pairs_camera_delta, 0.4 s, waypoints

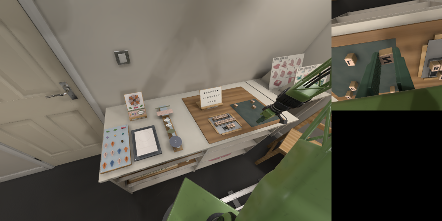R 656 79 778, -3 60 80, -92 29 -26, 23. Base. Camera 687, 0 -69 -73

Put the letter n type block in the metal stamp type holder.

position x=-70 y=+5 z=-5 rotation rx=-2.7 ry=+18.4 rz=+22.6 grip=-23 | base forward=+0 left=+0 turn_left=+0.0
